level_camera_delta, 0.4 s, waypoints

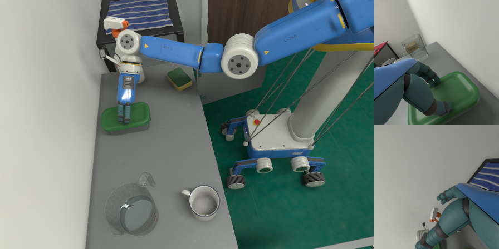R -38 230 852, -40 3 -92, -87 30 39, 96, tips 15 -12 123, 21 106 124, 4 106 125. L -254 571 444, -34 93 -10, -18 4 98, 51, tips 17 -14 124, 21 -81 126, 4 -80 125. Base. Camera 1452, -5 83 56, 100 6 0

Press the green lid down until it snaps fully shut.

R497501499500500500500 L500488498498499498507t496505501i500500500m500499500 B500500500
